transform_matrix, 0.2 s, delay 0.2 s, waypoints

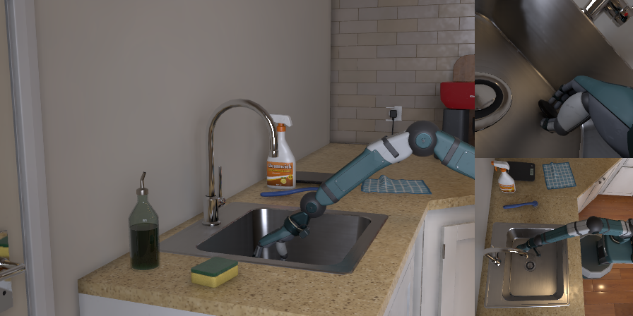R 771 109 764, 6 1 -100, 99 13 6, 34, tips 15 22 124, 21 72 125, 4 71 125. Camera 186 1733 1387, 38 -91 -16, -92 -39 -1
matrix: -0.131 0.990 0.057 0.771 0.991 0.131 0.007 0.109 0.000 0.058 -0.998 0.764; gripper: 0.034; thumb: 0.015 0.022 0.124; index: 0.021 0.072 0.125; middle: 0.004 0.071 0.125

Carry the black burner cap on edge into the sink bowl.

matrix: -0.131 0.990 0.052 0.765 0.991 0.131 0.003 0.108 -0.004 0.052 -0.999 0.766; gripper: 0.050; thumb: 0.015 0.013 0.124; index: 0.021 0.077 0.126; middle: 0.004 0.079 0.126
